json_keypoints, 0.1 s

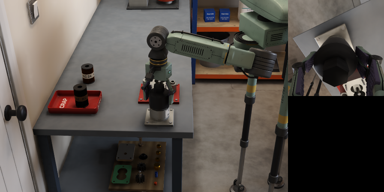R 680 139 95, 1 0 -100, 69 -72 0, 87. Base. Camera 1103 1391 916, -24 -82 -52, -95 30 -4
{"arm": {"points": [679.0, 138.3, 215.2, 642.7, 177.2, 95.1, 716.6, 100.2, 95.3]}, "base": [0.0, 0.0, 0.000]}

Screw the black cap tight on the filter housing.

{"arm": {"points": [679.3, 138.4, 215.5, 629.2, 156.4, 95.4, 729.8, 120.7, 95.6]}, "base": [-0.2, 0.0, 0.000]}
